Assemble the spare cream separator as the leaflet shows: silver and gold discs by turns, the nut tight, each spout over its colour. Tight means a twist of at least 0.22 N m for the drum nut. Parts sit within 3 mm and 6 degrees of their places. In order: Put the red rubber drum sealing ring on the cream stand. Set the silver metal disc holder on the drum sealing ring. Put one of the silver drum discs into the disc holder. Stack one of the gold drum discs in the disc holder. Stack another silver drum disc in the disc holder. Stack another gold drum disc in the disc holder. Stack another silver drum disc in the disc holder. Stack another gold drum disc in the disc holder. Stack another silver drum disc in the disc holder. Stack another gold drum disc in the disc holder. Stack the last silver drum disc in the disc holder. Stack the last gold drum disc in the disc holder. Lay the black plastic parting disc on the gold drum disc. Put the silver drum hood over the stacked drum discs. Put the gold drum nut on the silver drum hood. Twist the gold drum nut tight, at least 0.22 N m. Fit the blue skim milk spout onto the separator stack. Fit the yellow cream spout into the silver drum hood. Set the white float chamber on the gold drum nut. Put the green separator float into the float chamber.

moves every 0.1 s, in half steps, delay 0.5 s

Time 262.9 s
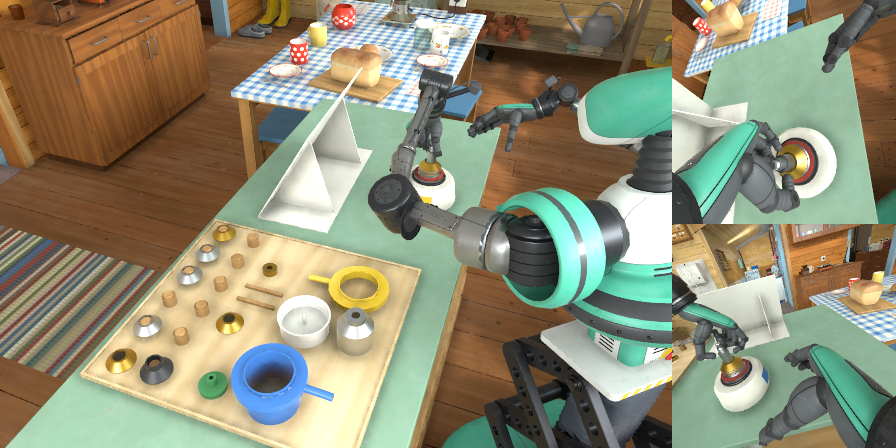C539 R602681563444565449431497572096t515488623i521606624m504606625r487607622l472604602e705677514 L562681543512594469518467407022t517479606i517427608m506456574r490459565l478461559e531660462

L504508496510500503500
L506508498
L506508498502500500500m500501502
hold
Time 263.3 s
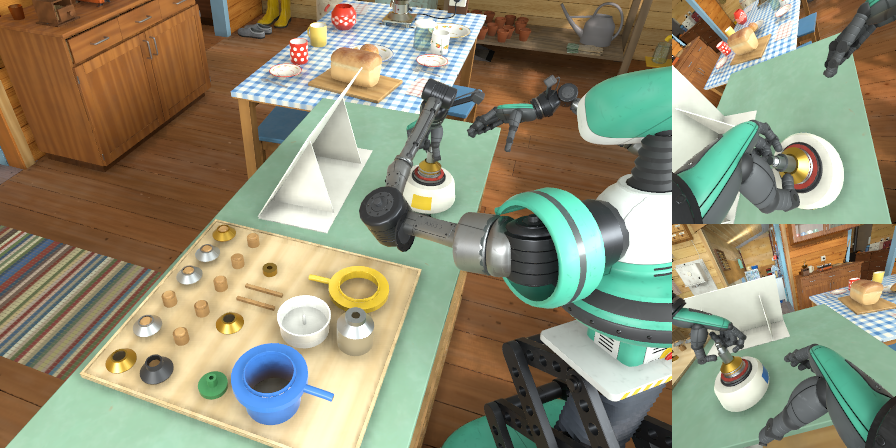C539 R602681563444565449431497572096t515488623i521606624m504606625r487607622l472604602e705677514 L561682544510598485519484403022t517479606i517428608m506455574r490460566l479461560e527664456

hold
Lt500503500i500497499m501501503
Lt498508503i498492502
Lt498509505i498491505m501500503
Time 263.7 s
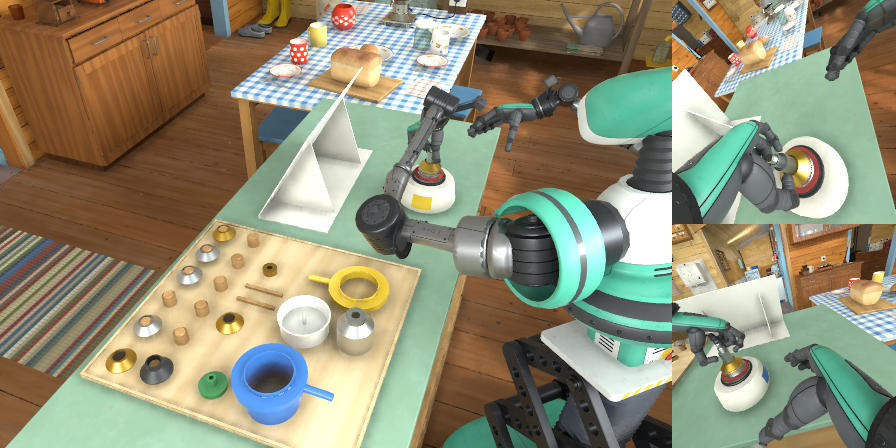C539 R602681563444565449431497572096t515488623i521606624m504606625r487607622l472604602e705677514 L561682544508599494520492402021t517479606i517428608m505457573r490460566l479461560e525665453

Lm500500503
hold
Lt500501501m500500504
L506506498
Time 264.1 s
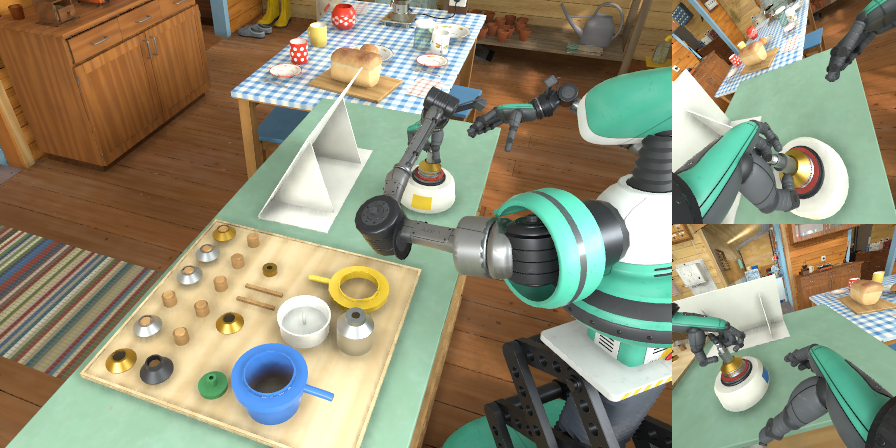C539 R602681563444565449431497572096t515488623i521606624m504606625r487607622l472604602e705677514 L561682544509599495520493402022t517479606i517427608m506457573r490460566l479461560e525666453

L504490498
L504468500
L504438500m500500501
L500420494
L476446464500494500500m500500498
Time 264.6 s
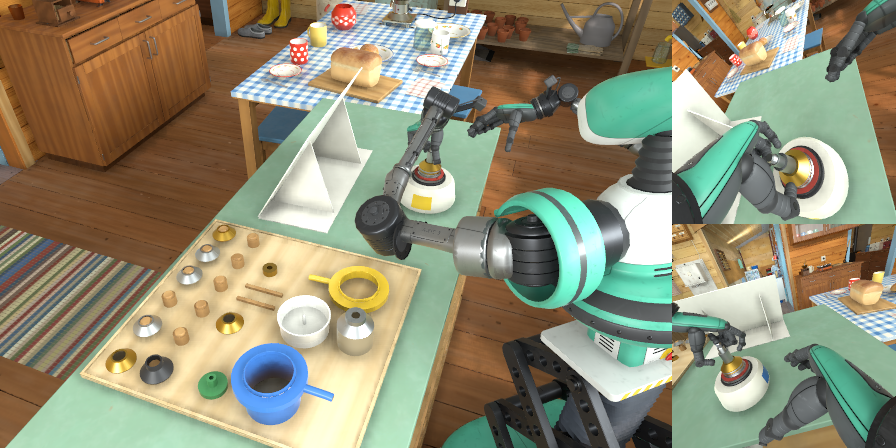C539 R602681563444565449431497572096t515488623i521606624m504606625r487607622l472604602e705677514 L561682544509599495520493402035t515488611i515418613m506457574r490460566l479461560e525666453

L447486431500488500500m500500498e456498437
L430512412502486498500m500500498e446508405
L426518411502486496500e449506393
L424520413500486498500
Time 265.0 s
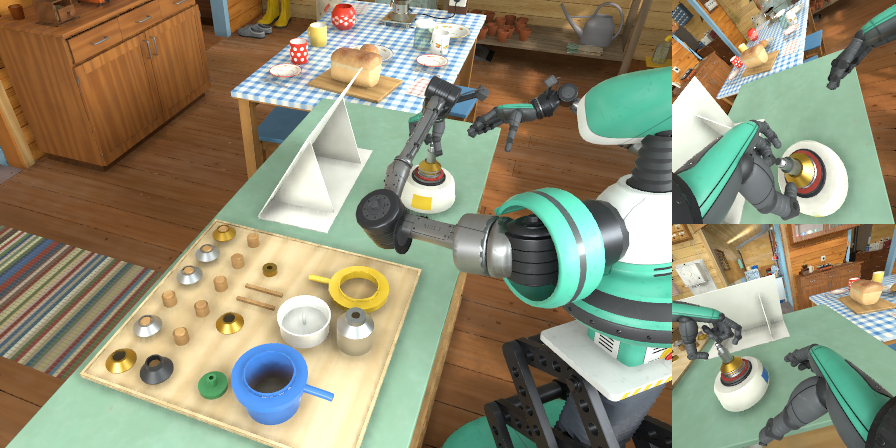C539 R603681563444565449431497572096t515488623i521606624m504606625r487607622l472604602e705677514 L562673543509599494519493402035t515488612i515418613m506457577r490460566l479461560e525663455

L422522415500486498500
L419520419500484498500
L417520421500484498500
L413522426502484498500
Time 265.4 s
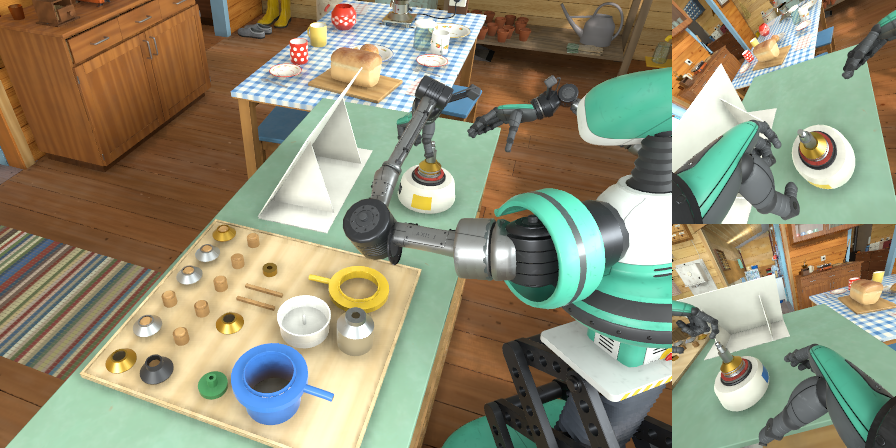C539 R602681563444565449431497572096t515488623i521606624m504606625r487607622l472604602e705677514 L551671530510599496527494404035t515488612i515418613m506457575r490460566l479461560e518662445

L411522428502486498500
L407520432502484498500
L406520436502484498500
L404520442502484498500
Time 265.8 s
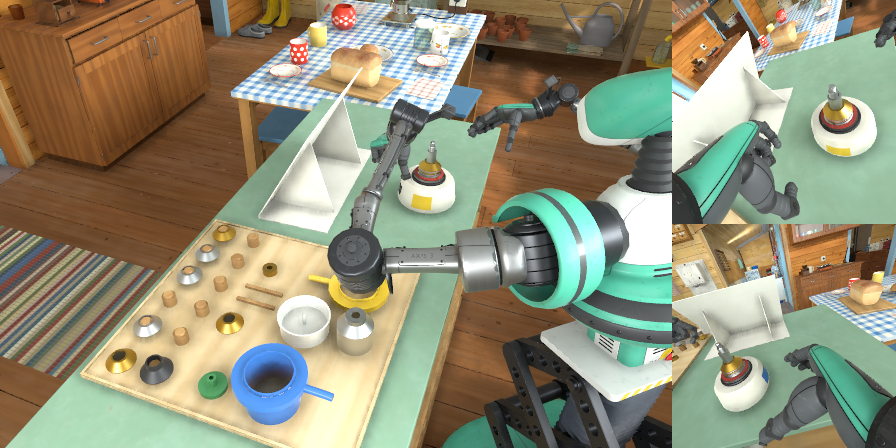C539 R603681563444565449431497572096t515488623i521606624m504606625r487607622l472604602e705677514 L537674515511599498536494407035t515488612i515418613m506457575r490460566l479461560e511660421

L400522444502484498500
L398522449502484498500e522462463
L397522453502482498500
L395520461504482498500
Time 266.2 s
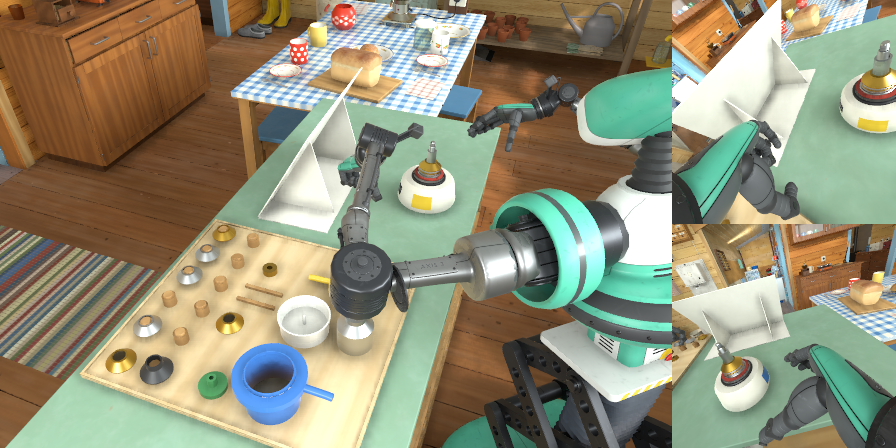C539 R602681563444565449431497572096t515488623i521606624m504606625r487607622l472604602e705677514 L516679499513599502547495412035t515488612i515418613m506457575r490460566l479461560e511647396

L393522463502484500500
L392522467502484500500
L392522473502484500500
L390522477502484500500
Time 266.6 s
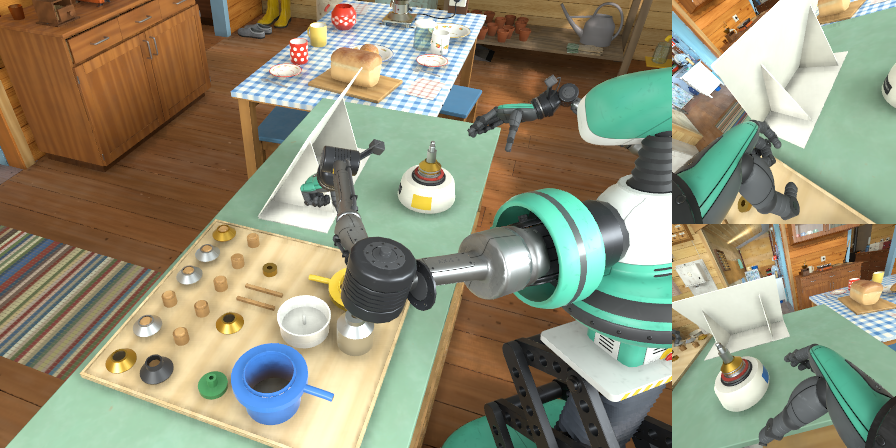C539 R603681563444565449431497572096t515488623i521606624m504606625r487607622l472604602e705677514 L496684489515599505557495418035t515488612i515418613m506457575r490460566l479461560e516634383

L391522481502484500500
L389520487502484502500
L389520491504484502500
L387520495504484502500
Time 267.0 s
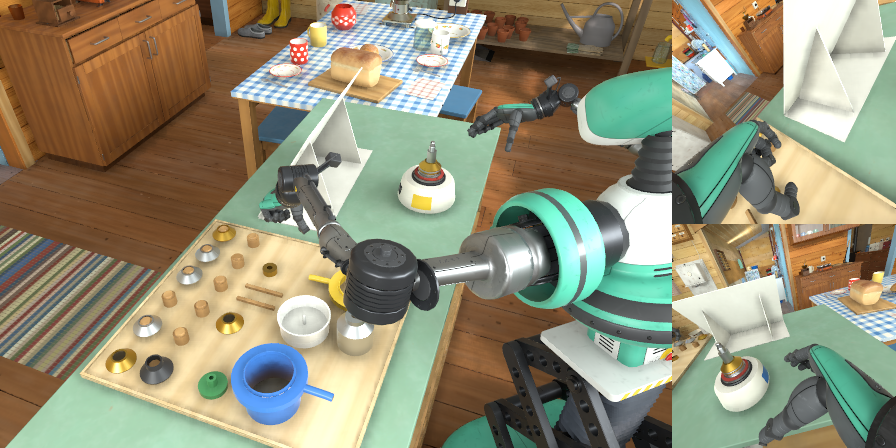C539 R603681563444565449431497572096t515488623i521606624m504606625r487607622l472604602e705677514 L473688482515598508566496425035t515488612i515418613m506457575r490460566l479461560e517633382

L388518499502484502500
L400518503502486500500
L414516506502488500500
L442520506500492502500
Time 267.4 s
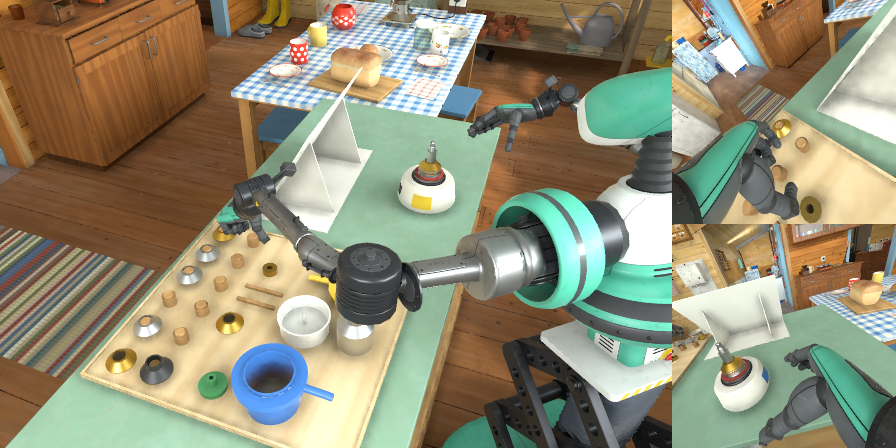C539 R603681563444565449431497572096t515488623i521606624m504606625r487607622l472604602e705677514 L451693479515598512574497433035t515488612i515418613m506457575r490460566l479461560e513641388

L470524506
L488518503
hold
hold
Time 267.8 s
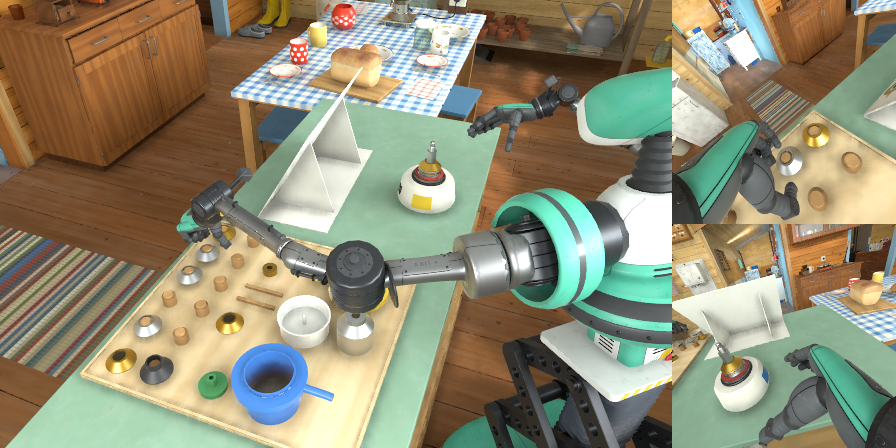C539 R602681563444565449431497572096t515488623i521606624m504606625r487607622l472604602e705677514 L429697479515598516580497440035t515488612i515418613m506457575r490460566l479461560e510654405

hold
hold
L505512508
L511524515
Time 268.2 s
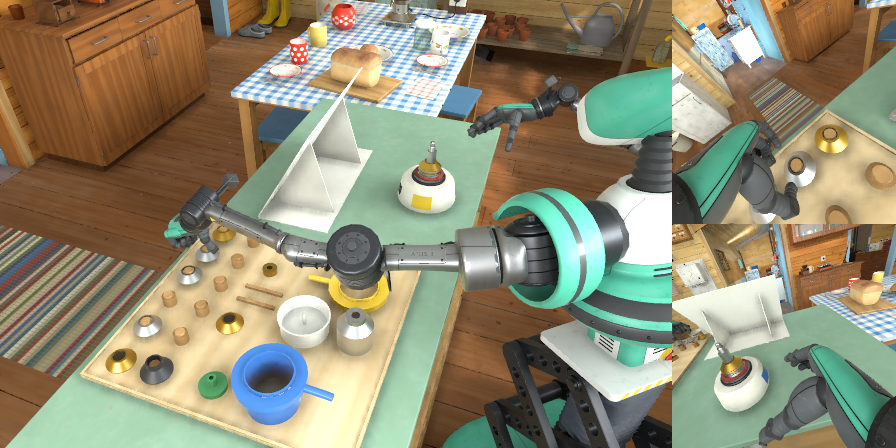C539 R603681563444565449431497572096t515488623i521606624m504606625r487607622l472604602e705677514 L423701480514598516582498442035t515488612i515418613m506457575r490460566l479461560e510656419

L511534515
L507536510
L504530506
L502522502
L500512498
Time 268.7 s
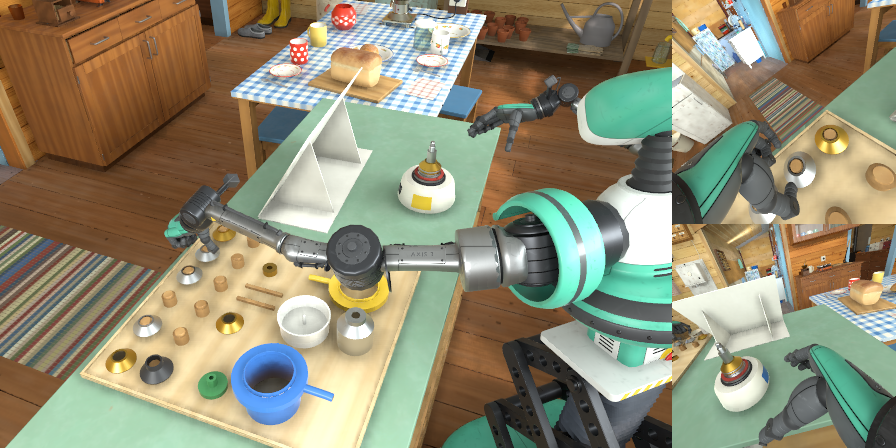C539 R603681563444565449431497572096t515488623i521606624m504606625r487607622l472604602e705677514 L423701480513598516582498442035t515488612i515418613m506457575r490460566l479461560e510657419

L500506498
hold
hold
hold
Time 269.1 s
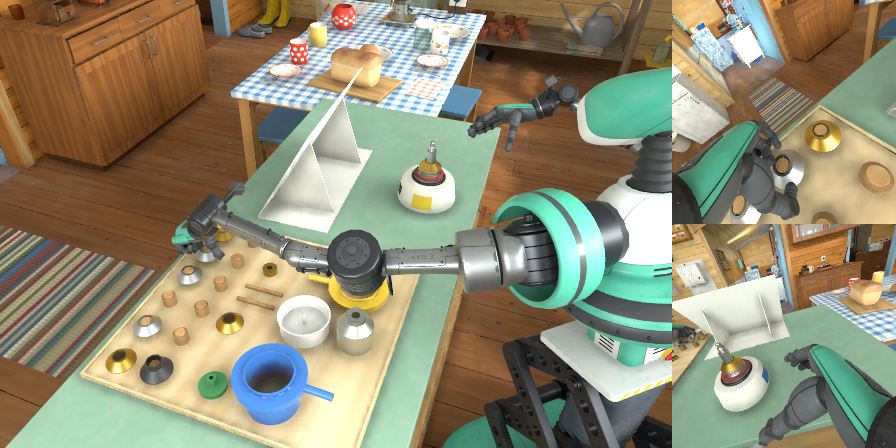C539 R602681563444565449431497572096t515488623i521606624m504606625r487607622l472604602e705677514 L424709483514598516582498442035t515488612i515418613m506457575r490460566l479461560e510660419

Lm499499501
L502502500
hold
L500504498m500500501
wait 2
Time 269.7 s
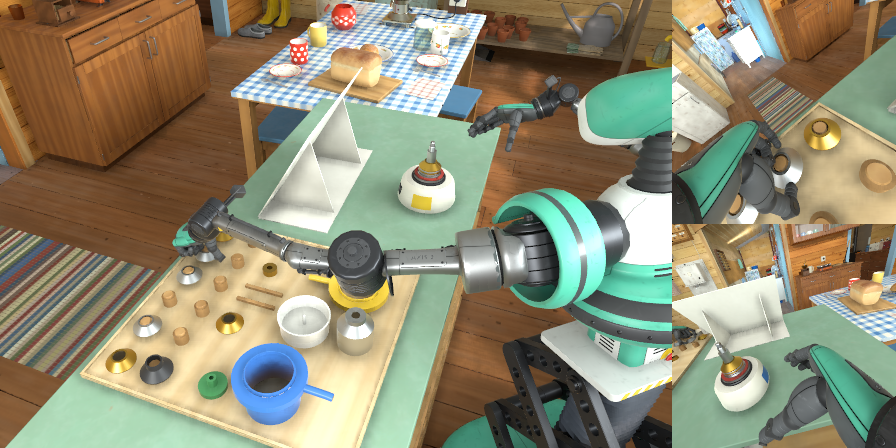C539 R603681563444565449431497572096t515488623i521606624m504606625r487607622l472604602e705677514 L424710482513598516582498442036t515488612i515418613m506457574r490460566l479461560e511660419

hold
Li501503496
Li501505495
hold
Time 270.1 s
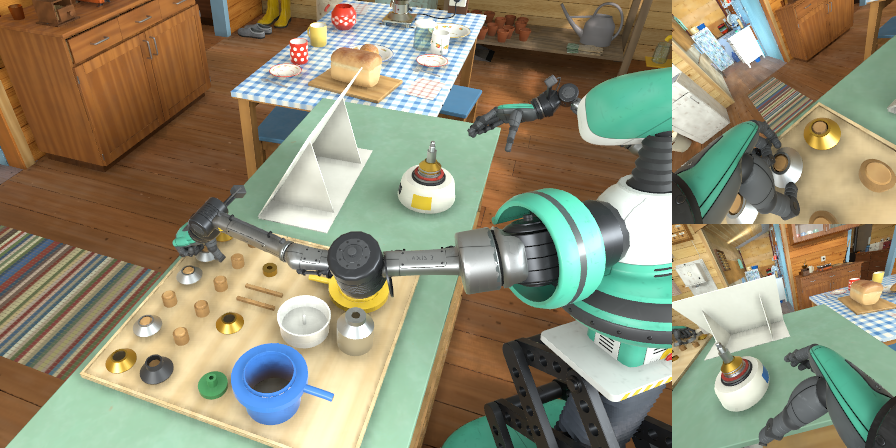C539 R603681563444565449431497572096t515488623i521606624m504606625r487607622l472604602e705677514 L425710482513598516582498442036t515488612i515418613m506456574r490460566l479461560e511660419

Li501504498
Li501504500
Lt500496500i500503499
Lt500494500i500504499m501500499r500500498l500500498
Lt501493498m501500497
Li501505498r500500497l500500498
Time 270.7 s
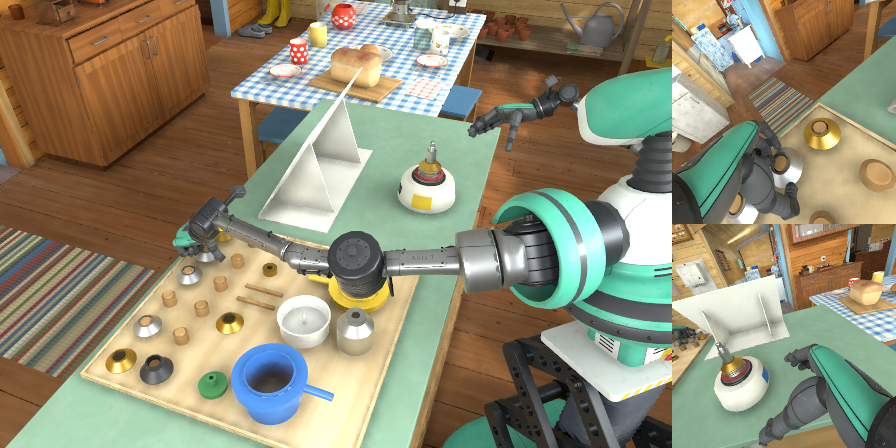C539 R603681563444565449431497572096t515488623i521606624m504606625r487607622l472604602e705677514 L425710482513598516582498442034t515488612i516423608m506456574r490460566l479461560e511660419

Lr500499498l500500498
Lm500500499
L502504500i501506499m500500498r500499499l500499499
hold
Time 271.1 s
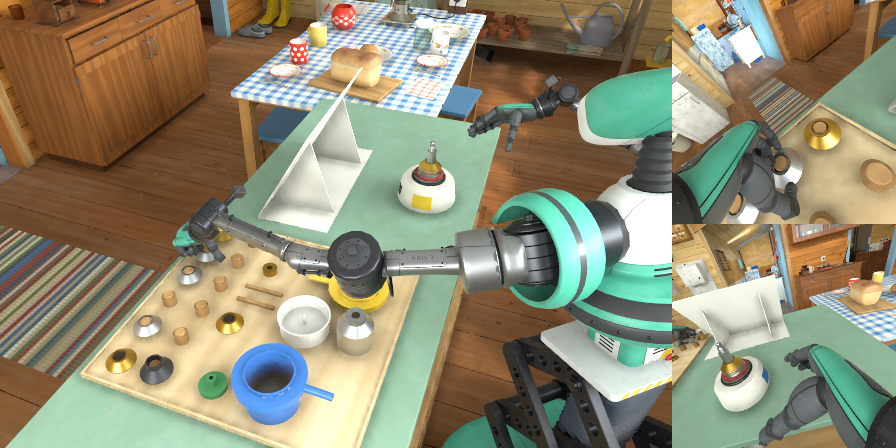C539 R603681563444565449431497572096t515488623i521606624m504606625r487607622l472604602e705677514 L425710482513598516582498442033t515488612i516424608m506456574r490460566l479461559e511660419

Lt500493499i501507498m500500498r500500498l501499499
hold
Lt500491499i501509498m500500498r500499498l500500498
hold
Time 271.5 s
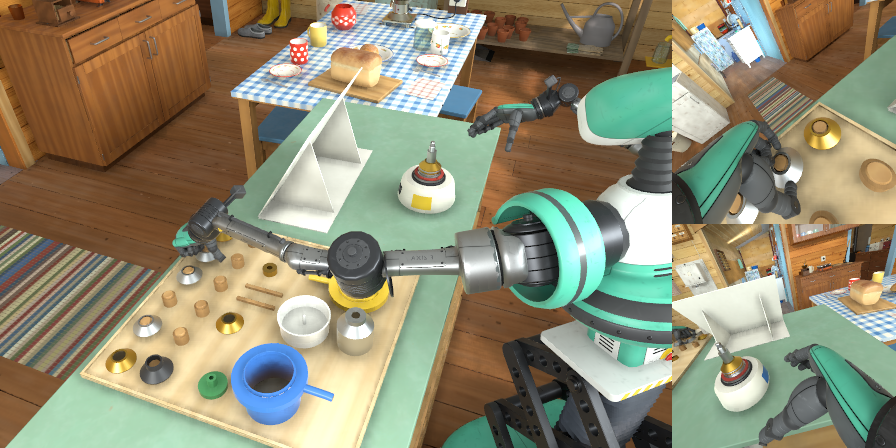C539 R603681563444565449431497572096t515488623i521606624m504606625r487607622l472604602e705677514 L425710482513598516582498442032t516487610i516424607m507456571r490459562l478461556e511660419

Lt499490499i501510497m500499498r500499498
hold
L500502500t500488499i502511497m500500498r500500498l501499499
hold
L498500500t500487498i502512496m500500498l500499498
Lt500486498i501513496r500499499
L500498500t500485497r500499498
L500496500
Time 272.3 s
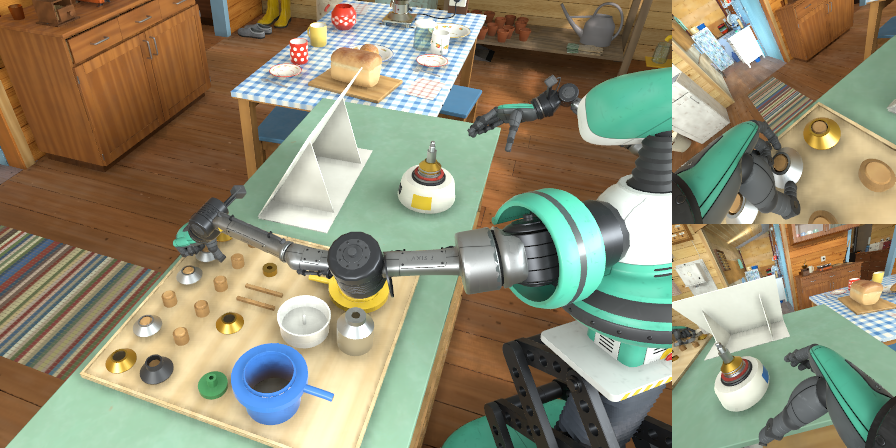C539 R603681563444565449431497572096t515488623i521606624m504606625r487607622l472604602e705677514 L425710482513598516582498442032t516487610i516424607m507456566r490458559l478460554e511660419

L500492500
L500490500i502513495m500499499l500500499
hold
hold
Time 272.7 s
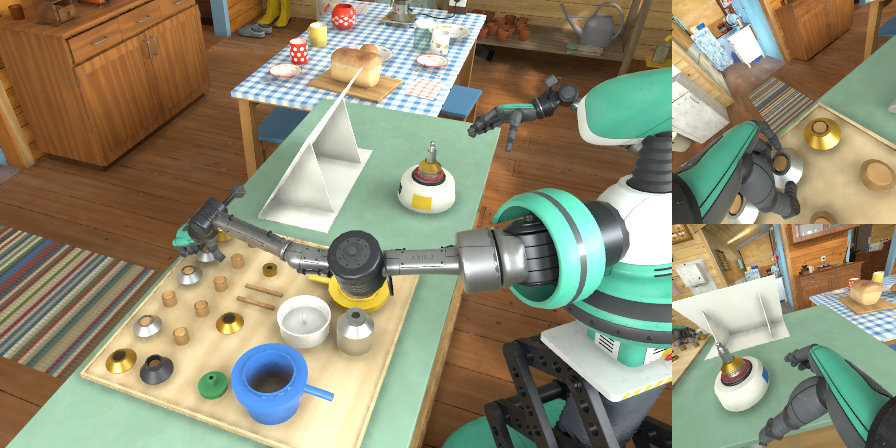C539 R603681563444565449431497572096t515488623i521606624m504606625r487607622l472604602e705677514 L424710482514598516582498442032t516487611i516424607m507456564r490458558l478459552e511660420

hold
L500482500
L504466500
L518452497500502500500
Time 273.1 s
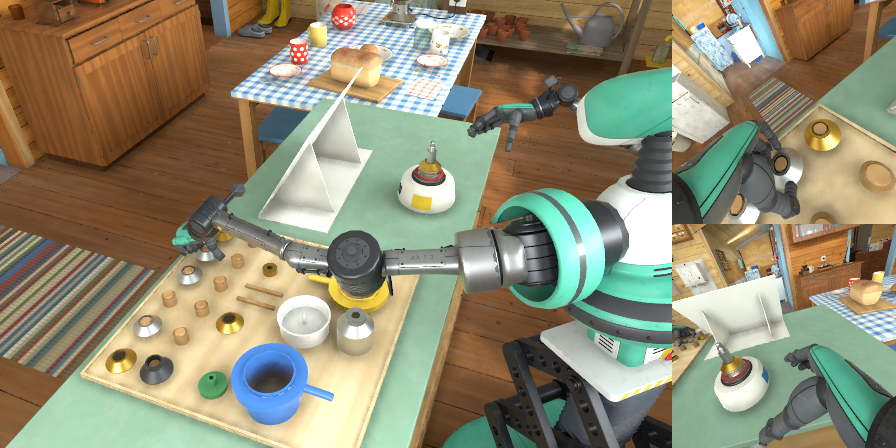C539 R602681563444565449431497572096t515488623i521606624m504606625r487607622l472604602e705677514 L424709483514598516582498442032t515487611i516424608m507455564r490457556l478459551e510660419

L538452496500504500500e496478432
L568458496500508500500
L596470496500514498500
L614478498500516496500
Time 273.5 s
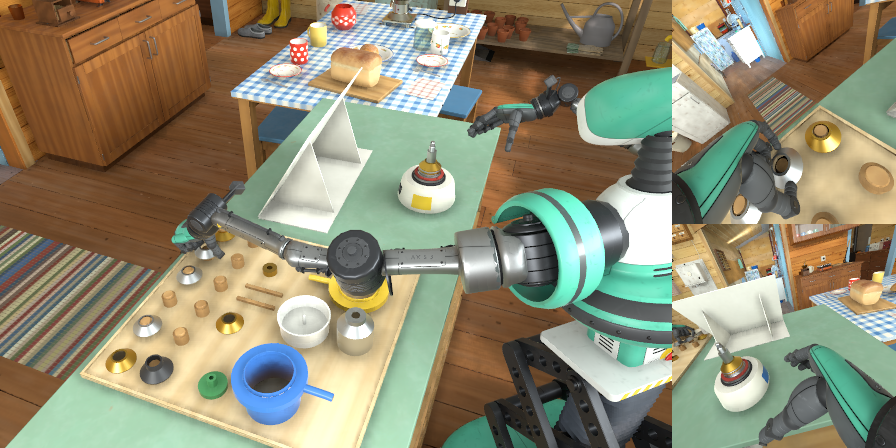C539 R602681563444565449431497572096t515488623i521606624m504606625r487607622l472604602e705677514 L424707483513598516582498442032t515487611i516424607m507455563r490457556l478459551e510660419

L616478500500516496500
L615478504498516496500
L613476509498516496500
L613476515500518496500
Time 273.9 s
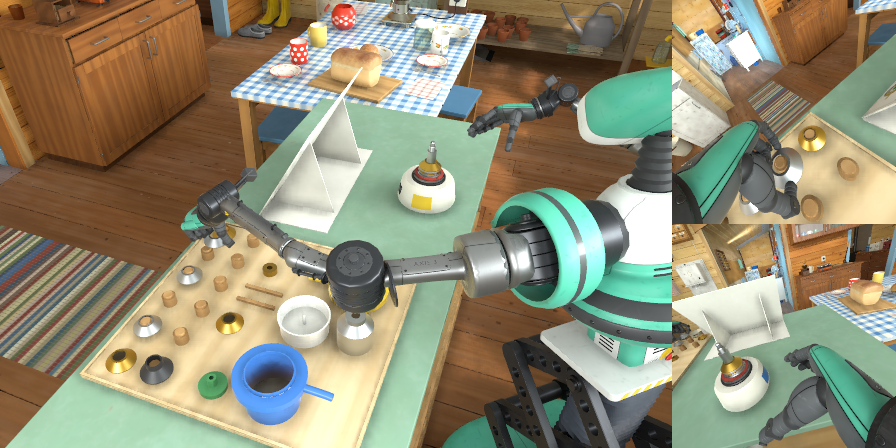C539 R602681563444565449431497572096t515488623i521606624m504606625r487607622l472604602e705677514 L434698482513598515579499439032t515487611i516424607m507455563r490457556l478459551e510655406

L611476517500518496500e518468469
L610474523500518498500
L608474527498516498500
L606474533498518498500
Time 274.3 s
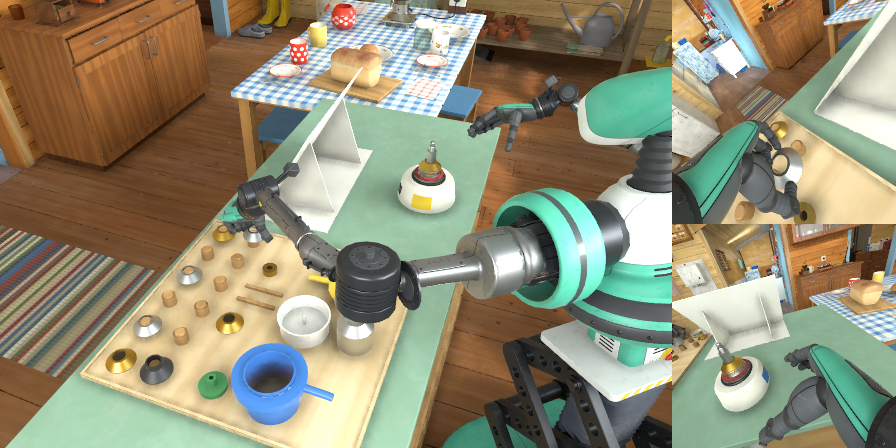C539 R603681563444565449431497572096t515488623i521606624m504606625r487607622l472604602e705677514 L458693482515598512572497431032t516487611i516424607m507455563r490457556l478459551e513641389

L605476537498518498500
L603474541500518498500
L601474545500516498500
L599474550498516498500
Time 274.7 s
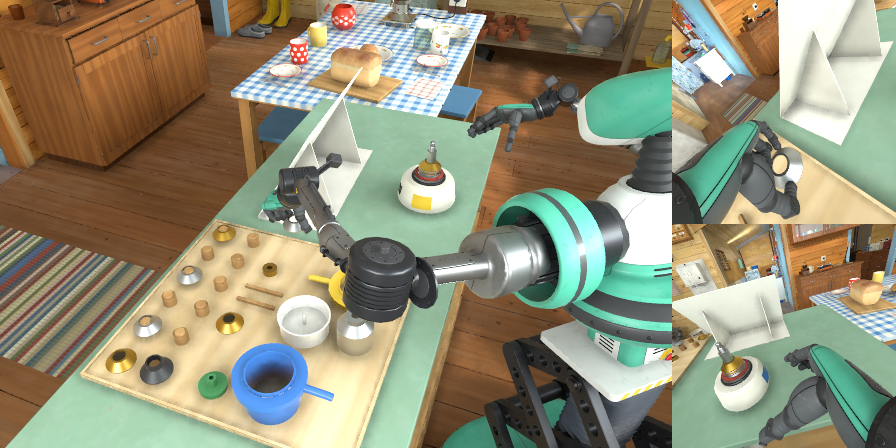C539 R603681563444565449431497572096t515488623i521606624m504606625r487607622l472604602e705677514 L478689485517598510565496424032t516487611i516424607m507455563r490457556l478459551e516633383

L598476554498518498500
L594476560498518498500
L590476562500516498500
L589476566500516500500e491584613
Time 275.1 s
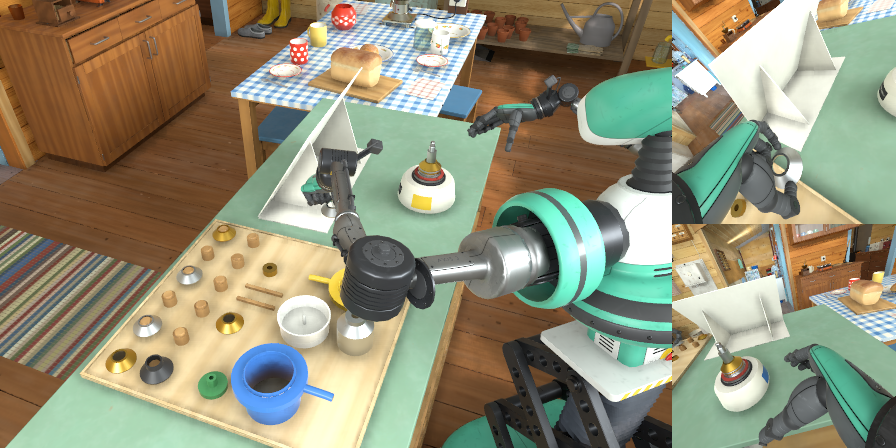C539 R603681563444565449431497572096t515488623i521606624m504606625r487607622l472604602e705677514 L502683493519598506554495416032t516487611i516424607m507455563r490457556l478459551e516633384

L587476570498516500500t501489495i501508498e502564622
L585476575498516500500t501495495i500504501
L583478577498516500500t501507499i498491505m499502511r500503510l501502509
L579478579498516500500i498490504m500504509
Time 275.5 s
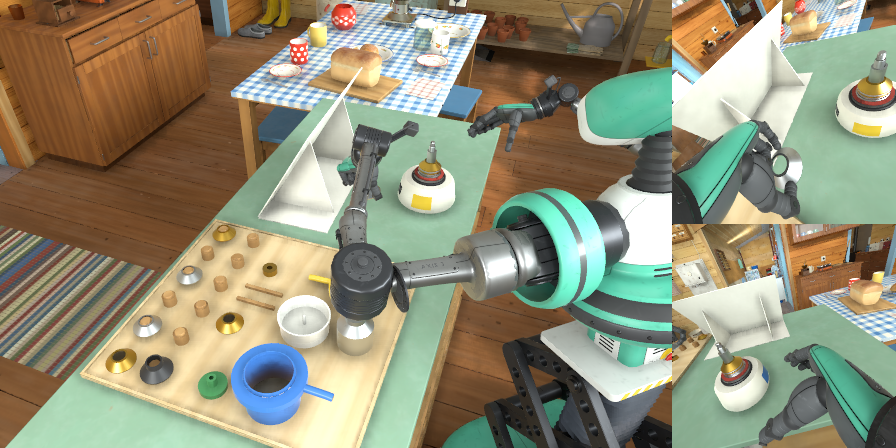C539 R603681563444565449431497572096t515488623i521606624m504606625r487607622l472604602e705677514 L522678504520598502543493410031t515486611i516425607m507455563r490457556l478459551e511647395

L576478581500516500500t500507501m500502508
L572478583500516500500m500499503r500500502
L568480584498514500500
L555492573492512499500
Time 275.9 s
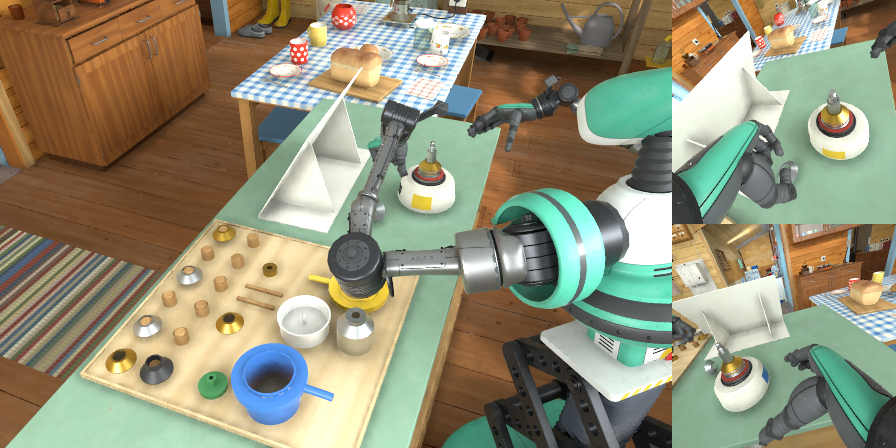C539 R602681563444565449431497572096t515488623i521606624m504606625r487607622l472604602e705677514 L539673518520598499533492406009t516470605i518438604m507455563r490457556l478459551e511662420

L540510554486508497500
L520528531478504495500
L505538512470500494500
L498540502470500494500
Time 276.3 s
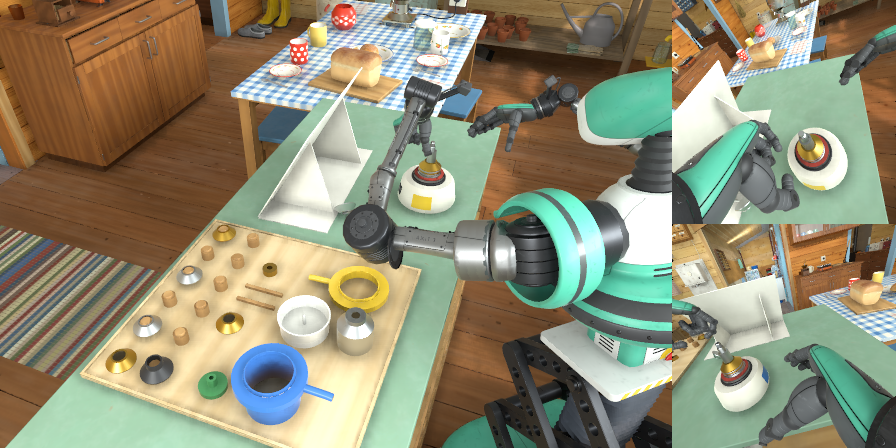C539 R602681563444565449431497572096t515488623i521606624m504606625r487607622l472604602e705677514 L555669535520598495522491403021t516479606i517428608m506457574r490460566l479461560e519664444

L498534500476500496500
L500522500484500497500
L500512498492500499500
hold
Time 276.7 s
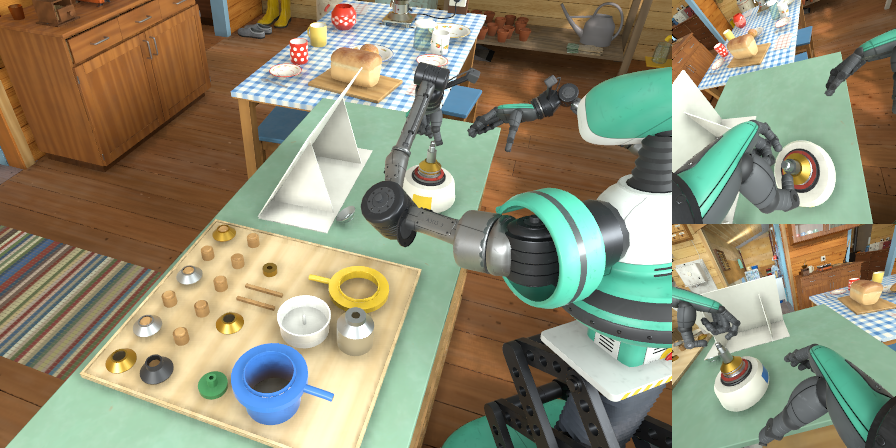C539 R603681563444565449431497572096t515488623i521606624m504606625r487607622l472604602e705677514 L562672544521596481516477404022t516479606i517428608m506456574r490460566l479461560e528661459

hold
L500498500500500500500
hold
hold
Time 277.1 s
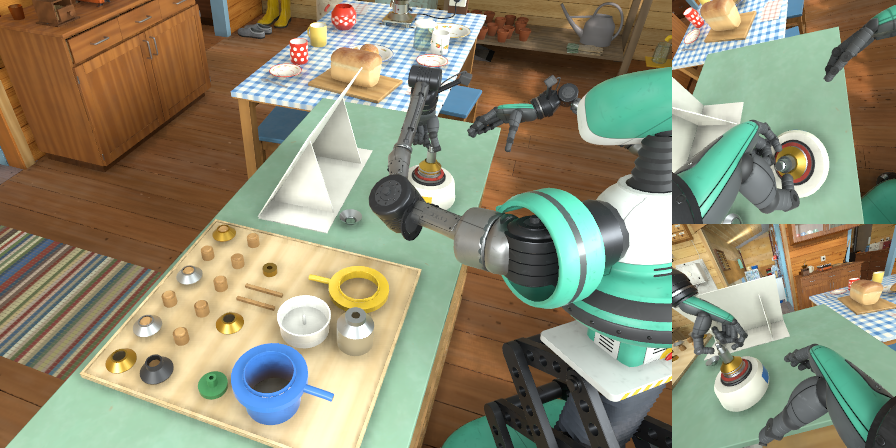C539 R603681563444565449431497572096t515488623i521606624m504606625r487607622l472604602e705677514 L562678543524591466515461409022t516479606i517428608m506456574r490460566l479461560e532660464

hold
L500480500
L498462498500498500500
L485460487504490504500e485480489
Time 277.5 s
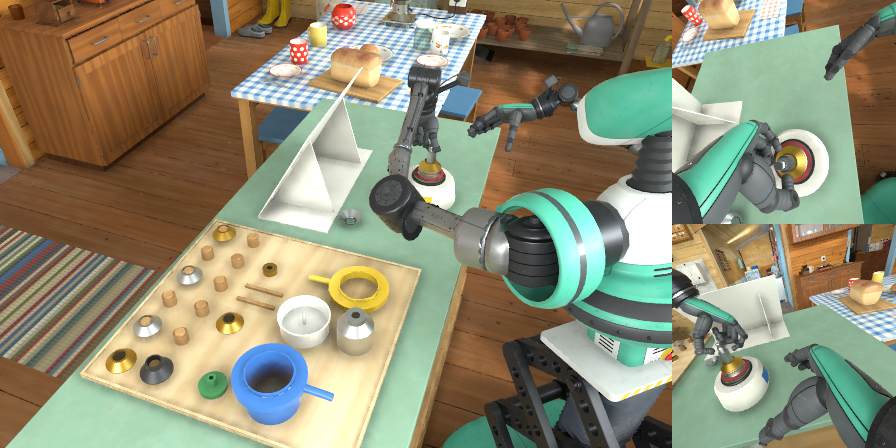C539 R603681563444565449431497572096t515488623i521606624m504606625r487607622l472604602e705677514 L562678543524591465515461409022t516479606i517428608m506456574r490460566l479461560e532661464

L468476474509482507500
L449498461511474509500
L439514454511468511500
L435522452511466513500
L437524452511466513500
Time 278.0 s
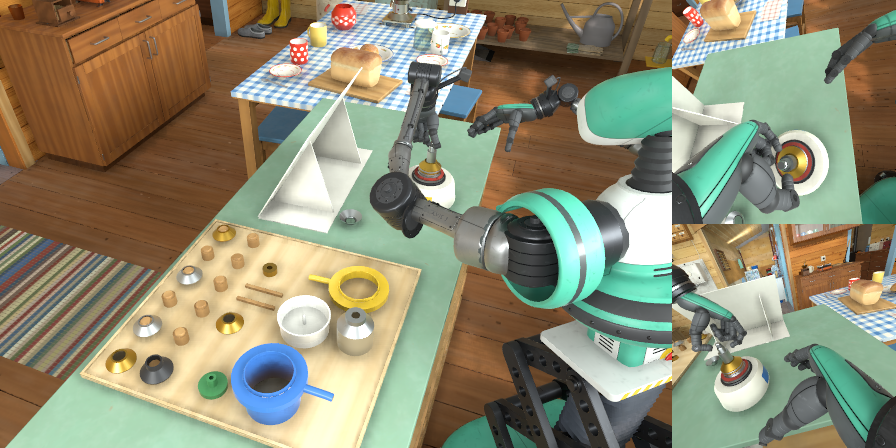C539 R602681563444565449431497572096t515488623i521606624m504606625r487607622l472604602e705677514 L562674543525590465515461409022t516479606i517428608m506456574r490460566l479461560e533659464

L439524452511466513500
L439524452509466515500
L439524452509466515500
L439524452507466518500
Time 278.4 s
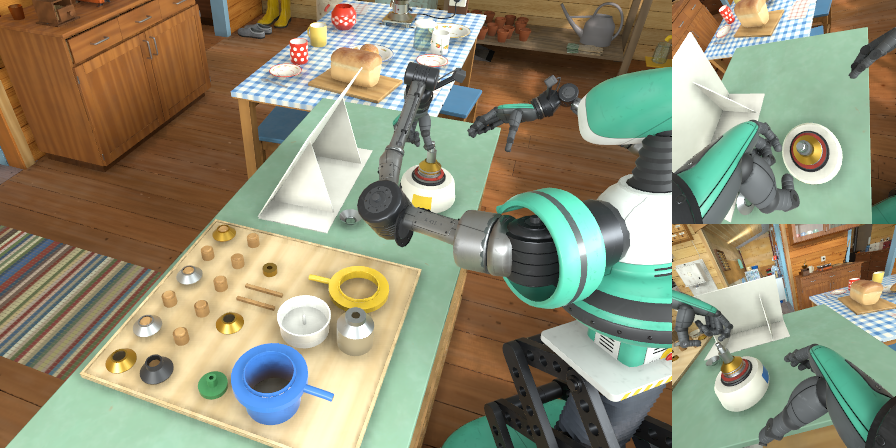C539 R602681563444565449431497572096t515488623i521606624m504606625r487607622l472604602e705677514 L553673537524594476533469411022t516479606i517428608m506456574r490460566l479461560e525660455

L439526452505466518500e480494439
L439526454505466518500e482490445
L443524456503468516500
L449524461503470514500
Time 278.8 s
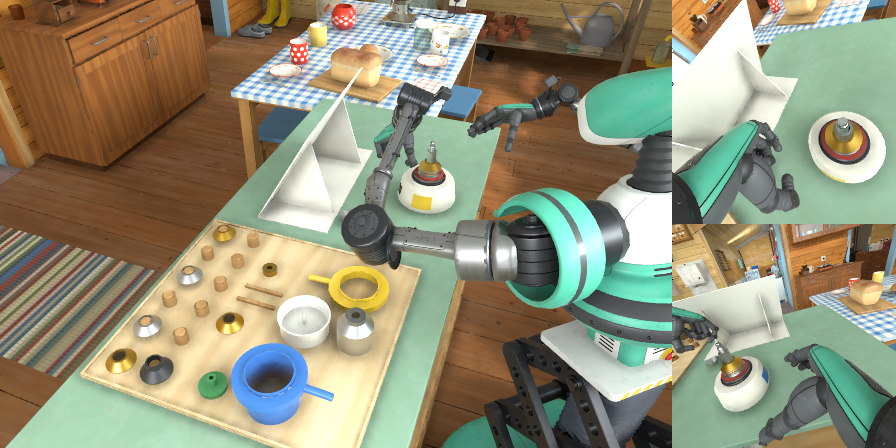C539 R603681563444565449431497572096t515488623i521606624m504606625r487607622l472604602e705677514 L539678528518598489557481420022t516479606i517428608m506456574r490460566l479461560e517663441

L466524474501480510500
L483526487500490506500
L496518496
hold
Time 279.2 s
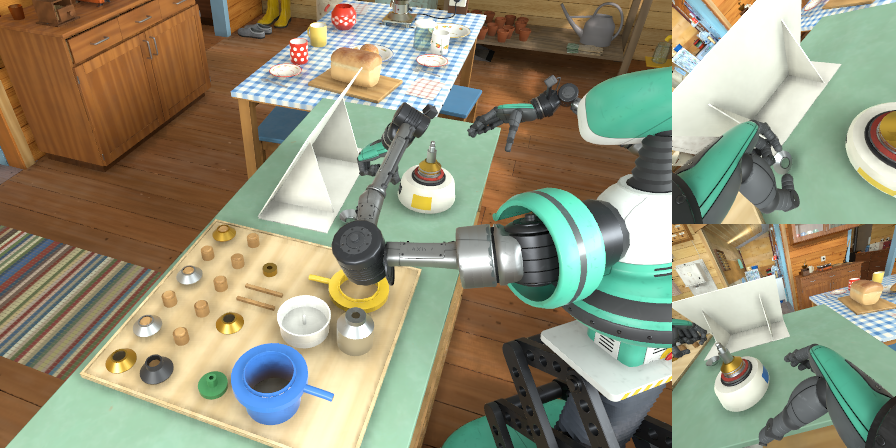C539 R603681563444565449431497572096t515488623i521606624m504606625r487607622l472604602e705677514 L526684519508600498577493436022t516479606i517428608m506456574r490460566l479461560e512662428

hold
hold
Le498490498
Le496478498
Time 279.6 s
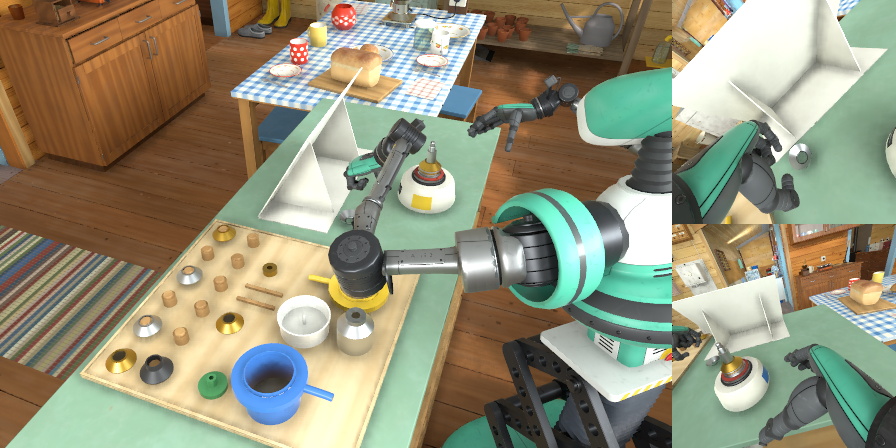C539 R603681563444565449431497572096t515488623i521606624m504606625r487607622l472604602e705677514 L518689513501600500586499448022t516479606i517428608m506456574r490460566l479461560e511662422

Le494470496
Le494468494
Le496472496
hold
hold
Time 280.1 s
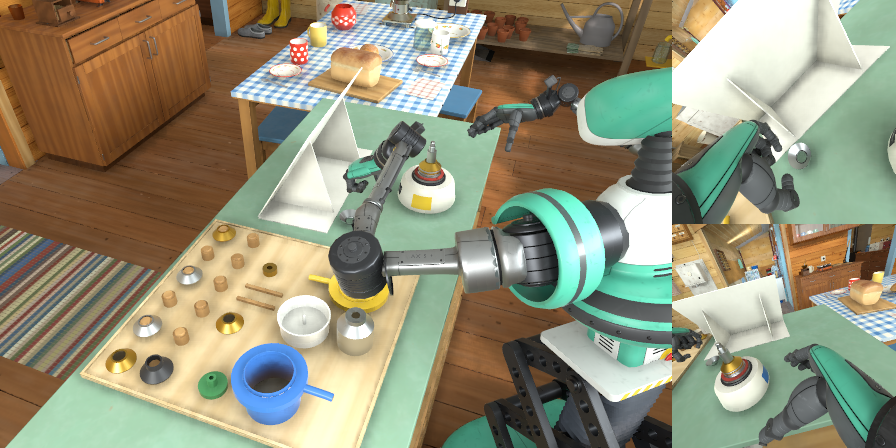C539 R603681563444565449431497572096t515488623i521606624m504606625r487607622l472604602e705677514 L518690513501600500586500449022t516479606i517428608m506456574r490460566l479461560e511662421

hold
hold
Lt500501503i499497505
Lt501509513i498488514
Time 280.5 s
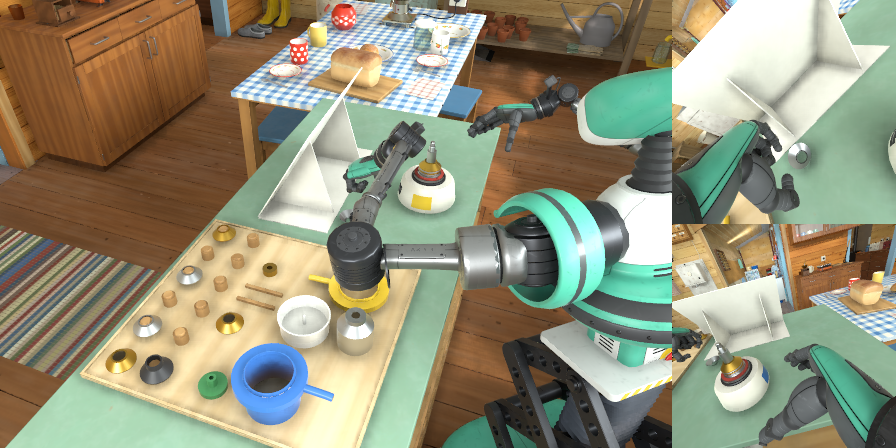C539 R602681563444565449431497572096t515488623i521606624m504606625r487607622l472604602e705677514 L518690513500600500586500449022t516479606i517428608m506456574r490460566l479461560e510656420

Lt501520517i498476516
Lt498525514i500474510
Lt499523505i501484503
Lt499514499i501493499
Lt499507498i500497499
Li500497499
